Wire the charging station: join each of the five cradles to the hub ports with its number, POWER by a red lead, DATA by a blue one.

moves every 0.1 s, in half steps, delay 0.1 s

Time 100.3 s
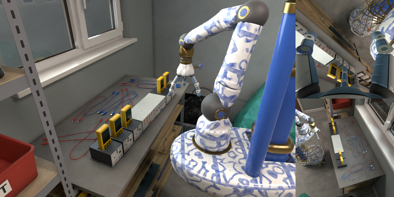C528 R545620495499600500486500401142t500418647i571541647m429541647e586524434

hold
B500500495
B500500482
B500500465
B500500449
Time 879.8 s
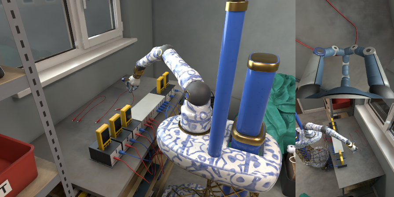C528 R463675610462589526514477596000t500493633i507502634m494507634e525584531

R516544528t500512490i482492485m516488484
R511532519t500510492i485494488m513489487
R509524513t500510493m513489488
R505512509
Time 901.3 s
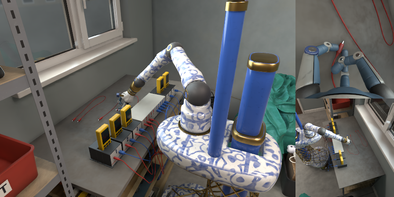C528 R445683564439579506493487599018t500475639i482489595m497502644e536578532

hold
hold
Rt500515502
hold
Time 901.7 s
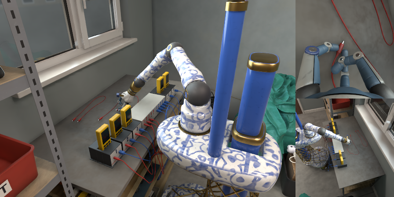C528 R445683564439579506493487599016t500478640i482489595m497503644e536578532

Rt500515500
Rt500519495m500496499
Rt500523489m500491497
Rt500524486m502485495
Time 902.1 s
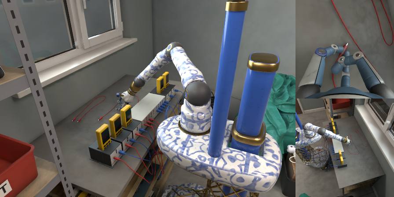C528 R445683563439579506493487599012t500492642i482489595m495511646e536578532

Rt500523486m506480492
Rt500519487m509478489
Rt500516490m510477489
hold
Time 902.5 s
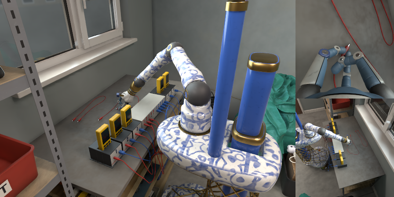C528 R446683563439579506493487599011t500495643i482489595m495513646e536578532

hold
R504482499
R510460499
R514446498
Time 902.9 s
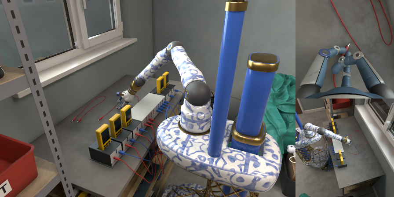C528 R447679563439579506493487599011t500495643i482489595m495513646e537574531

R513444500
R510452499
R507464499
R504482499
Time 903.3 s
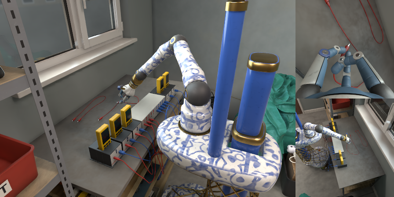C528 R449668563439579506493487599011t500495643i482489595m495513646e540566528

hold
hold
hold
R520482499494502500500
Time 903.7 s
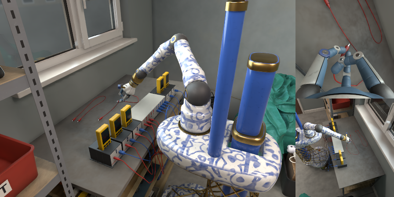C528 R449668563439579506493487599011t500495643i482489595m495513646e540566528

R543464498487504500500
R567446495482506500500e565466486
R583438492479510500500
R600442488476512500500
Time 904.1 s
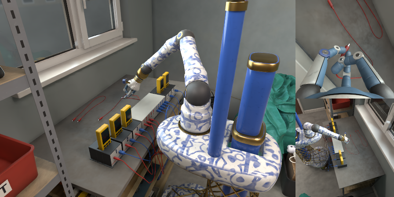C528 R463658562440580500499499600011t500495643i482489595m495513646e553558525

R612452483474510501500
R619466479476508502500
R621480475477508504500
R619490469479508503500
